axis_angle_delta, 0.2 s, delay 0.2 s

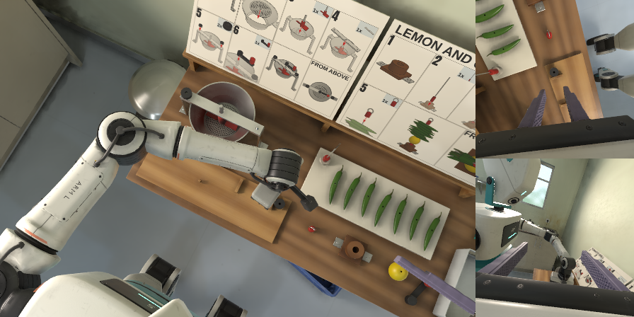R 330 -268 1265, 9 99 -7, 98 -8 16, 128. L 467 -51 860, -1 1 -100, -99 11 1, 42. Base. Camera 283 -59 1915, 19 11 -97, 51 -86 0

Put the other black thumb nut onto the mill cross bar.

right position: 0.0 0.0 0.0; rotation: 0.98 -0.19 0.03 0.1
left position: -1.0 -3.5 -4.9; rotation: -0.03 -0.07 1.00 10.0
base: 0.0 0.0 0.0
